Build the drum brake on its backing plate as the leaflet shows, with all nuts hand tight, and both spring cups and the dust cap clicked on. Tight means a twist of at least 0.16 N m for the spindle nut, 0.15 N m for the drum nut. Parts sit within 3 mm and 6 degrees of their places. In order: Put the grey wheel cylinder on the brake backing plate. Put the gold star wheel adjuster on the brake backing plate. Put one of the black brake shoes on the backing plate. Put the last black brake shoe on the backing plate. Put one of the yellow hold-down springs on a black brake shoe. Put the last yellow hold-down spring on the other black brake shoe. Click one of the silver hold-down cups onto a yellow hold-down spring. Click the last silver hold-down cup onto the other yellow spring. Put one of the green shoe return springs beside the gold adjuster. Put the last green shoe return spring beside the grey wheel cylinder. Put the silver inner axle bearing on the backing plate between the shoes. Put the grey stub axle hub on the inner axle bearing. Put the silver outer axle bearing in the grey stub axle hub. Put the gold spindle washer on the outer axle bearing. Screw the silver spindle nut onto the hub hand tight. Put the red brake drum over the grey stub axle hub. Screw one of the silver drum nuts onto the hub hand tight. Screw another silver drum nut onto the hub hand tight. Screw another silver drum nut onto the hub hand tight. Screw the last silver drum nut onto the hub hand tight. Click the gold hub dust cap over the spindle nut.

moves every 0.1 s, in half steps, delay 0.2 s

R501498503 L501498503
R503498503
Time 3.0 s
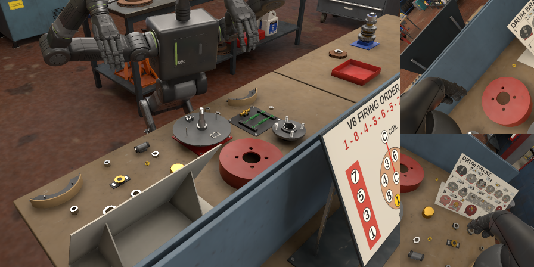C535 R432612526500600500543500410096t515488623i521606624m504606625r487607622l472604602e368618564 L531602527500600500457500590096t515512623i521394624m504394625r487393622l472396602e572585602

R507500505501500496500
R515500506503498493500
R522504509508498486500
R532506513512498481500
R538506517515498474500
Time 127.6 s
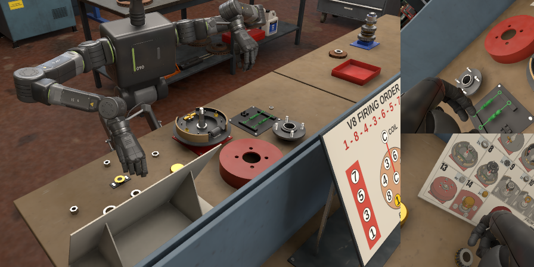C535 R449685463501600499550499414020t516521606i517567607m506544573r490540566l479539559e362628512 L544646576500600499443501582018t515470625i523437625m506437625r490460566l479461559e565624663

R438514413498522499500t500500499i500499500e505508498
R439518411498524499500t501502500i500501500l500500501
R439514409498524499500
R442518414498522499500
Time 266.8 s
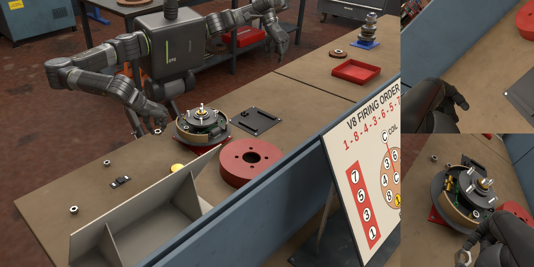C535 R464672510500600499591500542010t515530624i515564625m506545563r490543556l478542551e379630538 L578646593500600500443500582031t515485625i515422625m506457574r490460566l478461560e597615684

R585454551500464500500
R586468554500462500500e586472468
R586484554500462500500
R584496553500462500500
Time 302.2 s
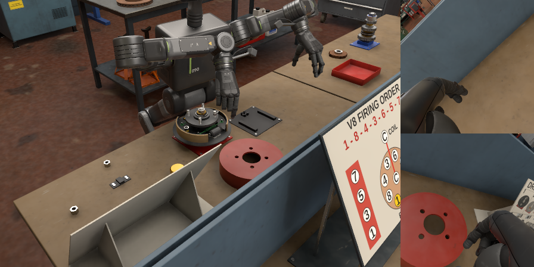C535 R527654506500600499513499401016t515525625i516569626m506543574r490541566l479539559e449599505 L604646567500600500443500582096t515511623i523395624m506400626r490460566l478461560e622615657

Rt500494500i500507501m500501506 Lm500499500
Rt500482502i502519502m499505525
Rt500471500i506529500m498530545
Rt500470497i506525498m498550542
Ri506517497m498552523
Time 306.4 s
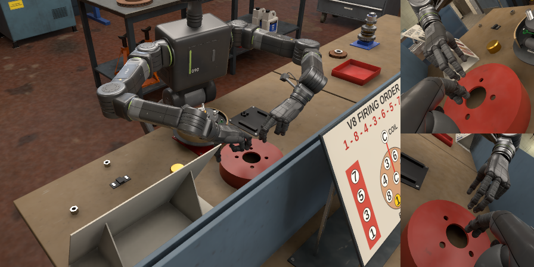C535 R526675475518598511588479542085t514497624i523597626m506597625r490540566l479539560e433636499 L562675496483598490581520554085t515503625i524404625m506404626r490460566l478461559e607639587

R501506503
hold
L500498504
R499498502
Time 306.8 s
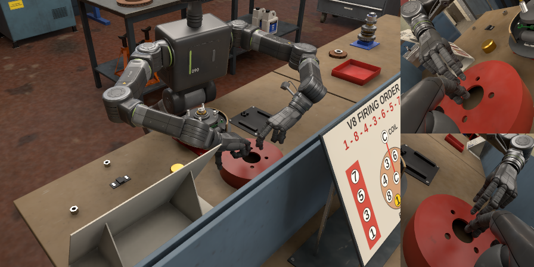C535 R526680474519598511584478550085t514497624i523597626m506597625r490540566l479539560e436639498 L561680494482598489584521550085t515503625i524403626m506404626r490460566l478461560e604641584

hold
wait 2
R502496505
hold
hold
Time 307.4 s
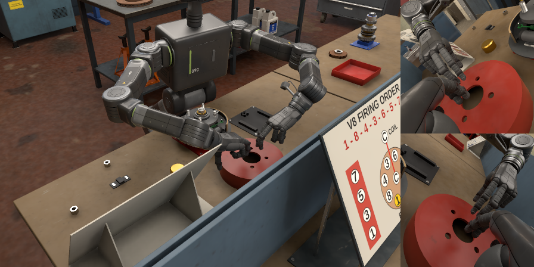C535 R526680474518598511584479549085t514497624i523597626m506597625r490540566l479539560e436639498 L561680494482598489584521550085t515503625i524403626m506404626r490460566l478461560e604641585

hold
R505512504 L497512501
R510526506499500502500 L493526501
R512536509 L489536500
R510534506 L492534499
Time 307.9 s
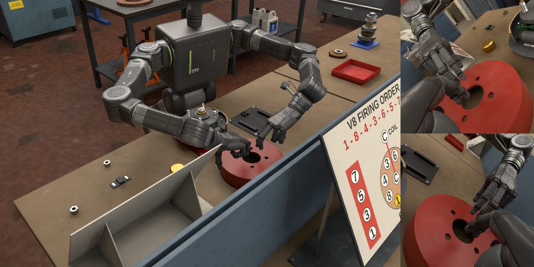C535 R526680474519598511584478549085t514497624i523597626m506597625r490540566l479539560e436640498 L561680494482598489584521550085t515503625i524403626m506404626r490460566l478461560e604641585

R504534506e506510500 L496536500
R501530503498500499500 L499532502
R499516502 L499518502
hold
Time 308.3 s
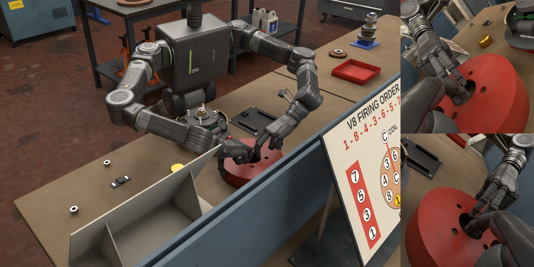C535 R528688475517598511584479549085t514497624i523597626m506597625r490540566l479539560e438643498 L559688493482598490584521550085t515503625i524403626m506404626r490460566l478461560e603646584

hold
hold
R501498503
hold
L503496503
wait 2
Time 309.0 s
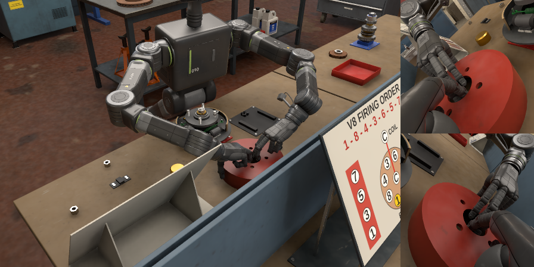C535 R528690475518598510584479550085t514497624i523597626m506597625r490540566l479539560e438643499 L559691493482598489584521550085t515503625i524403626m506404626r490460566l478461560e603647584

hold
Rt501505500i500497499m500495500 Lt500496500i500505500m500504500
hold
Rt500504500i500496500m500495500 Lt500496500i500499500m500499500
Ri500502500m500500501 Lt500497500
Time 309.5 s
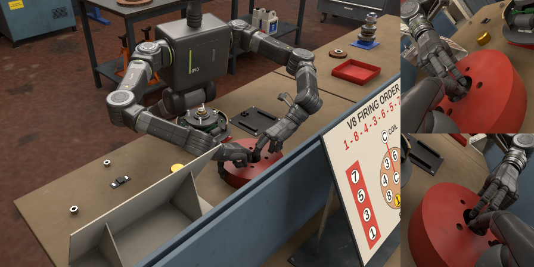C535 R528690475518598510584479550080t515500625i523595625m506594625r490540566l479539560e438643499 L559690493482598489584521550081t515501625i524405625m506405626r490460566l478461560e603647584

Rt500513501i500492501m500493500r500500499l500500499 Lt500497500
Rt501528499i500484501m500486499r500500497l501500497 Lt500497500
Rt502540495i499479500m500481497 Lt500497500
Rr500500497l501501497 Lt500494501i500504501m500503500r500500499
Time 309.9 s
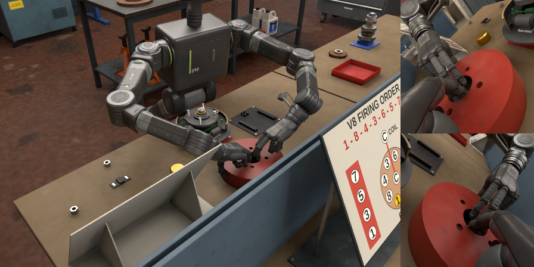C535 R528691475518598510584479550075t515503625i523593625m506592626r490540565l478539559e438643499 L559690493482598489584521550080t515498625i524403625m506403626r490460566l478461560e603647584

Rt503539494i499480500m499482497r500500497l501500498 Lt501479499i499512501m500511499r500500497l501500498
Rt503539494r500500497l500500498 Lt502465496i499519501m500518498
Rr500500497l500500498 Lt502462494i499519501m500518498r500500497l501499497
Lt502461493i499520500m499519498r500500497
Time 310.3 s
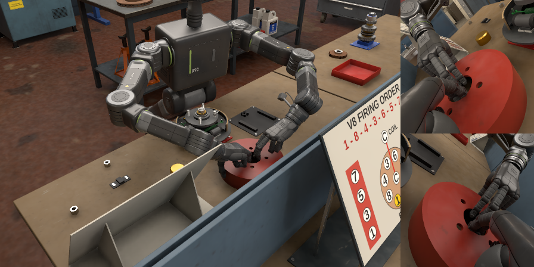C535 R528691475517598510585481550071t515504625i523591625m507590625r490540561l479539555e438643499 L559690493482598490584521550075t515495625i523405626m506405625r490460564l479461558e603647584

R500492504r500501497l500501498 L499492504r500500497l501500498
R500484504 L499484504r500500497l500500498
R500476504 L499476502i500518500m499517498r500500497l500500498
R499466504i500481500r499501499l500501499 L501466503497500501500
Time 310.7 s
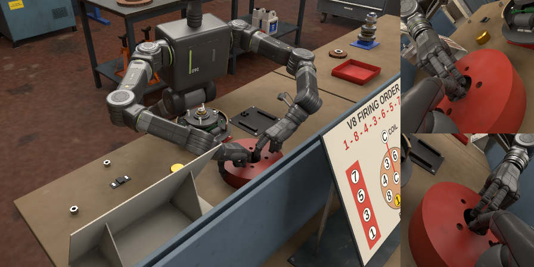C535 R528691475517598510585481550071t515504625i522591625m507589625r490540559l479540553e438643498 L559691493483598490584520550072t515495625i523407626m507407625r490460561l479460556e603646584

R499452504 L500454504r500499497l500499498
R500442504 L500442506
R500438506r500501499l500501499 L501440509
R500454504 L501456507t504461493r499499499l500499498e500484496
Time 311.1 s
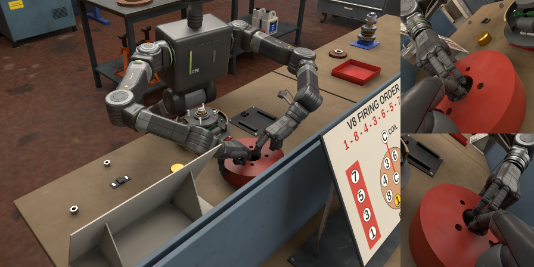C535 R528687475516598510585481550071t515504625i522591626m507589625r490541557l478541552e437642498 L559687493484598490585519550072t514495625i523408625m507408625r490460558l479459553e603645584

Le498494495
hold
R499486502 Lt504461493m498517498r500498499
R499482504 L500482504
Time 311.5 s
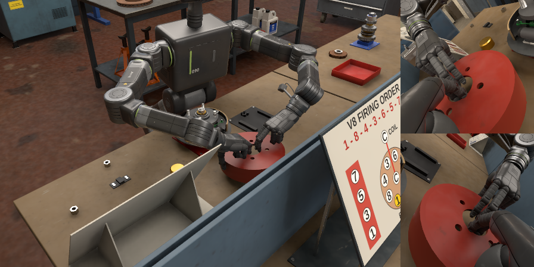C535 R528682475516598510584481550071t515504625i523590626m507589625r490542556l478542551e437640498 L559682493484598490585519550072t514495625i523407625m507408625r490459556l478458551e604642584

R497468507 L499468508499500504500
R496450509503500499500e502484501 L498450510
R493428512e500474500 L495430513500500504500
R492416514503500499500e500468500 L493416517
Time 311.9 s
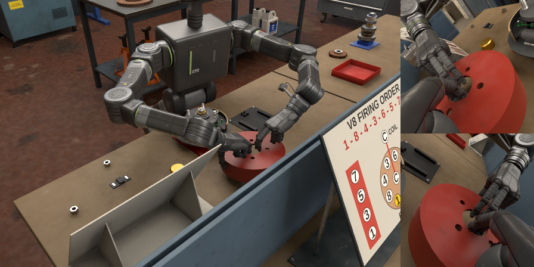C535 R528680475516598510585481550071t515503625i523590626m507589625r490542556l478542551e437639498 L559680493483598491585519550072t514495625i523408625m507407626r490457556l478458551e604641584

R491408516505500498500e500468500 L493408517500500504500e500458500
R491404516e504466500 L493404517e498456499
R491402516504500500500e504466501 L493404517500500504500e494458498
R490402520e502466501 L492404520502500505500e493460501
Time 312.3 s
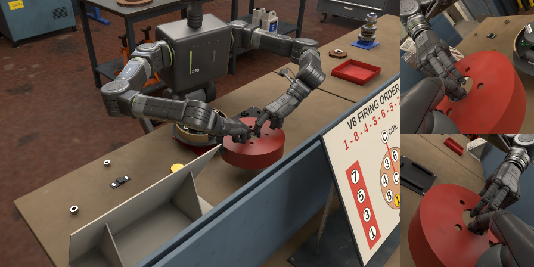C535 R527666477516598512585481550071t515503625i523590626m507589625r490542556l478542551e436633498 L558666495482598492585519550072t515495625i523408625m507408626r490457556l478458551e604634584

R485414526504500500500e494472504 L486416529i501517501e500464506
R480430533e485480505 L482432534e506472513
R480460533e478492506 L481462536e511488515
R484484528e476502506 L486484529e511500515
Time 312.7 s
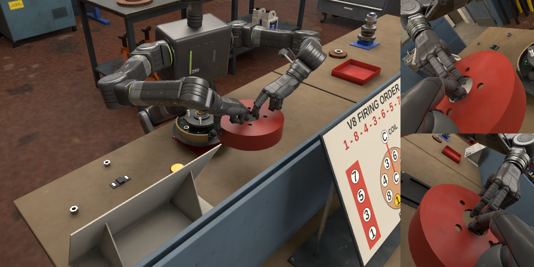C535 R524651481514598513585481550071t515503625i522590626m507589625r490542556l478542551e435627499 L555651499481598494584519550072t515495625i523407626m507408626r490457556l478458551e604626585

R491496518e486506503 L493496519e507506509
Re497504501 L498494510e502506501
Le499502497
hold
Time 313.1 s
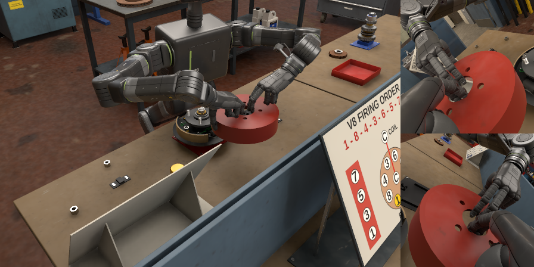C535 R522649485514598514585481549071t515503625i523590626m507589625r490542556l478542551e431626500 L553649503481598494584519550073t515495625i523407626m507408626r490457556l478458551e607624588

hold
B497499500
B487494500
B474488500
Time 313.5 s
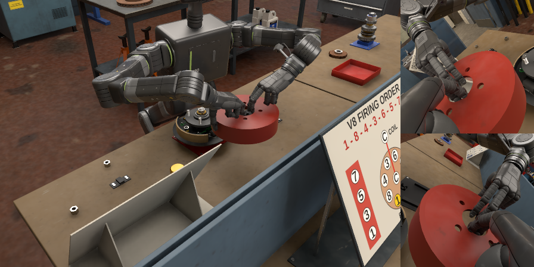C535 R522649485514598514585481550071t514503625i523590626m507589625r490542556l478542551e431626500 L553649503481598494584519550073t515495625i523407626m507408626r490457556l478458551e607625588

B461483500
B451479500
B445475500
L500488504499498502500 B444475500
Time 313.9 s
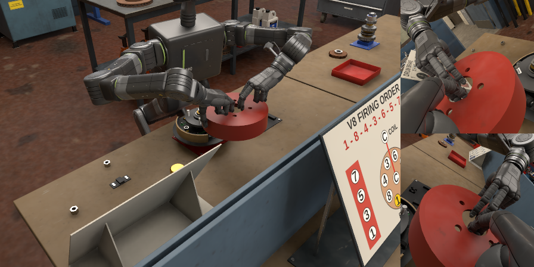C535 R511650492514598514585481550071t514503625i522590626m507589625r490542556l478542551e422626506 L542650510481598494584520550073t515495625i523407626m507408626r490457556l478458551e598624594

L505492498 B446476500
B454479501
L510490502499500504500 B463483501
R506486502501502496500 B475489500
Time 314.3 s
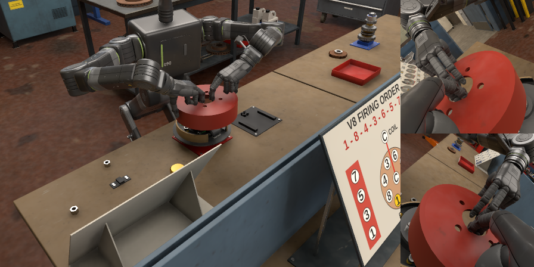C535 R489649506514598514585481550071t514503625i523590626m507589626r490542556l478542551e401626519 L519649524481598494584519551072t515495625i523407626m507408626r490457556l478458551e577624607

B488495499
R504486501
hold
Lt504460493i501517500m497517498
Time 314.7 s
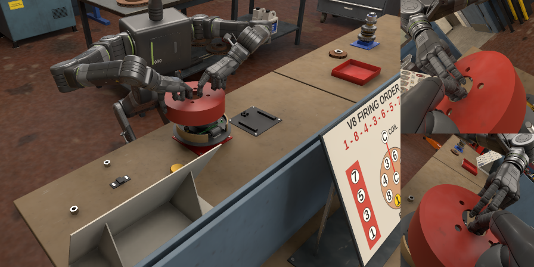C535 R481649511515598513585480549071t514503625i523590626m507589626r490542556l478542551e391626526 L512649530481598494584519550073t515495625i523407626m507408626r490457556l478458551e566625614

hold
hold
hold
hold
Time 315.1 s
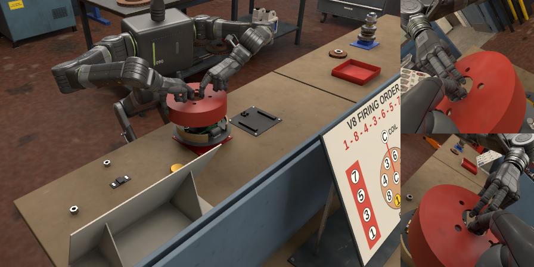C535 R482650511515598514585481549071t514503625i523590626m507589626r490542556l478542551e390626526 L512650529481598494584519550073t515495625i524407626m506408626r490457556l478458551e566625614

hold
hold
L500486506
R499484508501500498500 L501486509500500500500
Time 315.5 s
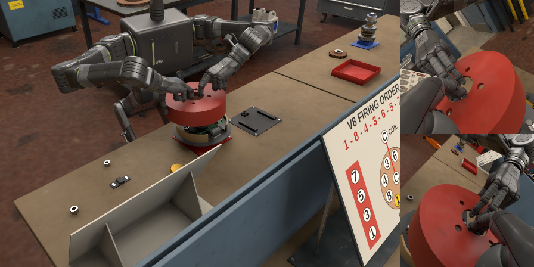C535 R482650511515598514585481549071t514503625i523590626m507589626r490542556l478542551e390626526 L512650529481598494584519550073t515495625i524407626m506408626r490457556l478458551e566625614

R503482520 L507484520
R512480535503502499500 L515482534501502503500
R520480553503504499500 L523482550
R525484562503506499500 L528484559500504504500
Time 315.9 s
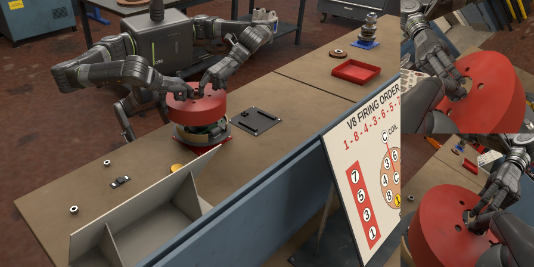C535 R482649512514598514585481549071t514503625i522590626m507589626r490542556l478542551e390626526 L513649531482598495585518550072t515495625i524407626m506408626r490457556l478458551e566624614

R519492555 L524494553499504502500
R512500539 L517500537
R503500519501502496500 L507500520
R500494506
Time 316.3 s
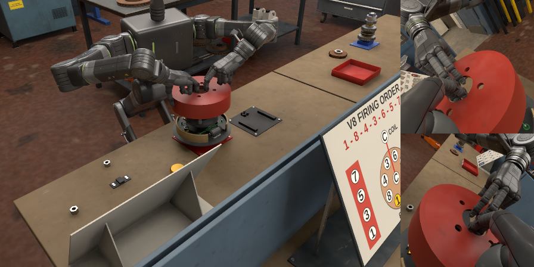C535 R486649522513598514586482547071t514503625i523590626m507589626r490542556l478542551e390626526 L517649539481598496586518548072t515495625i524408626m506408626r490457556l478458551e572626621

hold
hold
hold
hold
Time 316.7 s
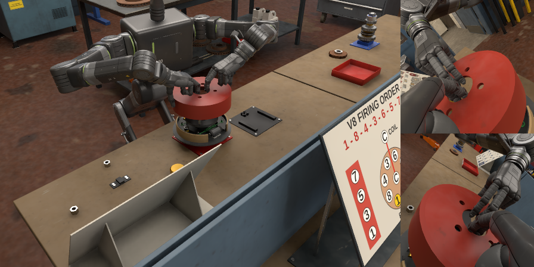C535 R487651524514598514587481546071t514503625i522590626m507589626r490542556l478542551e389627526 L518651541481598497586518548072t515495625i524408626m506408626r490457556l478458551e573627623

hold
R500484506
hold
hold
R498484506
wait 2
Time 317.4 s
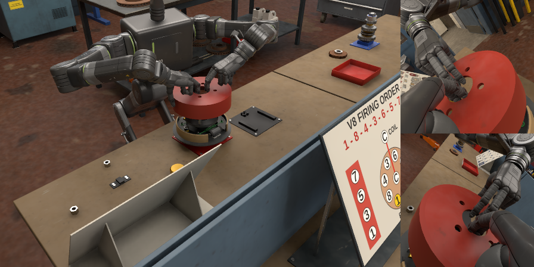C535 R487651524514598514587481546071t514503625i522590626m507588626r490542556l478542551e389626526 L518651541481598497586518548072t515495625i524408626m506408626r490457556l478458551e573627623

R499500504503500497500 L500502504e500506500
R499516504 L500516504501498503500e501512498
R499530504e496516499 L500530504e502520501
R499532504e496516499 L501534503e503522503
R499532504e496516500 L500534504e503524503
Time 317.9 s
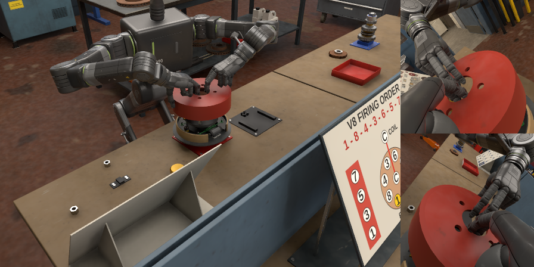C535 R487653524514598515587481546071t514503625i522590626m507588626r490542556l478542551e389628526 L518653541481598497586518548072t515495625i524408626m506408626r490457556l478458551e573628623

R498530506e498518499 L500532506e503524503
R498526506e498516499 L500528506e502520501
R499518504e500514500 L500520504e500516500
R499504504e503508499 L500506504e500510500
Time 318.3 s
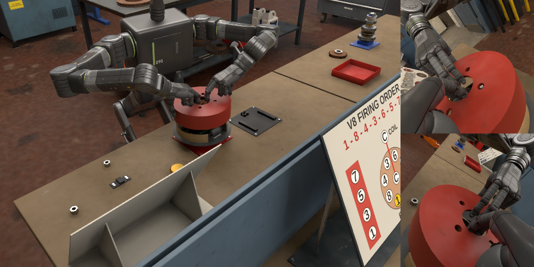C535 R487662524513598515587481546071t514503625i522590626m507588626r490542556l478542551e388631526 L518662541481598498586518548072t515495625i524408626m506408626r490457556l478458551e574633624

Re503502499 Le498504499
hold
L500486504
hold
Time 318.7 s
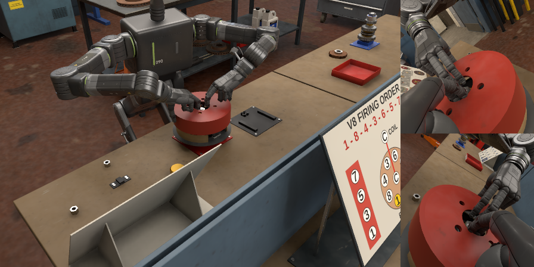C535 R487667524513598515587481546071t514503625i522590626m507588626r490542556l478542551e387633526 L518667541481598498586518548072t515495625i524408626m506408626r490457556l478458551e574635624

R499490504 L500492504
R499496504 L500498504
R499502504501500496500 L500502504
R500502504 L500504504e500506500
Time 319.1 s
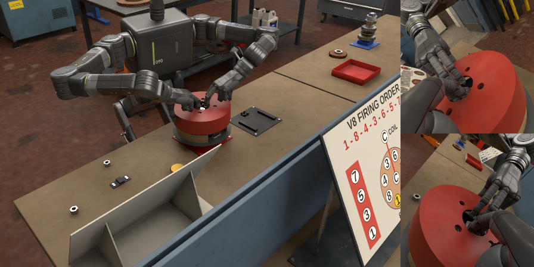C535 R487667524513598515587481546071t514503625i522590626m507588626r490542556l478542551e387633526 L518667541481598498586518548072t515495625i524408626m506408626r490457556l478458551e574635624

R500498504 L500500504e500504500
Le500502500
hold
hold
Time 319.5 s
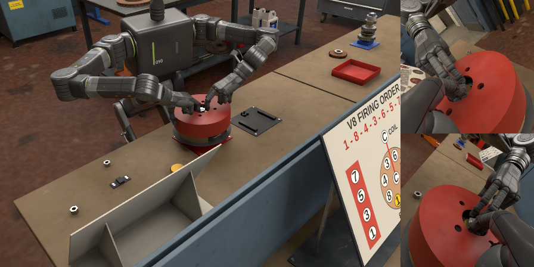C535 R487670524514598515587481546071t514503625i522590626m507588626r490542556l478542551e387634526 L518670541481598498586518548072t515495625i524408626m506408626r490457556l478458551e574636624

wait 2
R505492509503500497500 L493494501
R510496513 L487498499
R510496513 L487498499
Lt504459493i501513500m498513498
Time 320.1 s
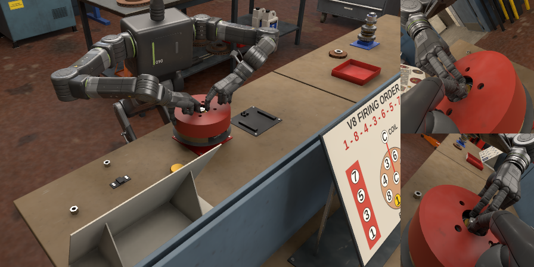C535 R487670524514598516587481546071t514502625i522589626m507587626r490542556l478542551e387634526 L518670541481598498586518548072t515496625i524408626m506408626r490457556l478458551e574636624

hold
hold
Rt503538497i500489499m499491498r500501499 Lt504463496i501508501m498509499
Rt503534498i501492499m499493498 Lt504467497i501506500m498507499
